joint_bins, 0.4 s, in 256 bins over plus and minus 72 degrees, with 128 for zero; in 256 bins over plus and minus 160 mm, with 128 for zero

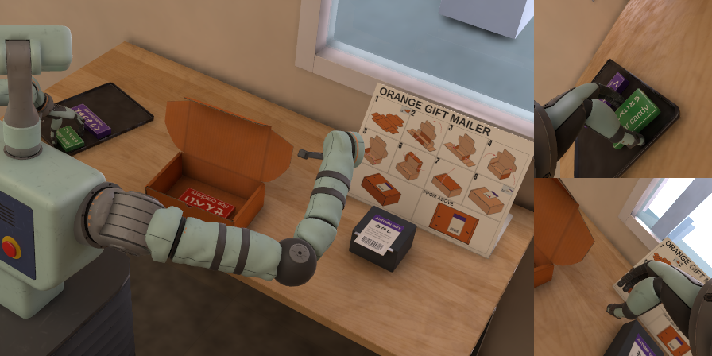R joints 44 68 -17 86 103 -77 23, 583 -372 186, 2 18 -98, 96 28 7, 35, tips 12 16 104, 17 63 105, 3 63 106. L joints 20 75 -29 106 75 -49 26, 475 362 19, 0 0 -100, -93 36 0, 63, tips 13 -2 105, 18 -77 105, 4 -77 105. Torso joints 234. Base. Camera -668 -924 1323, 66 37 -65, 54 -84 6

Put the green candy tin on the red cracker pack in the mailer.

128 128 128 128 128 128 128 111 128 128 128 128 128 128 128 128 128 128 128 128 128 128 128 128 128 128 119 128 128 137 127 128 138 128 128 128 128 128
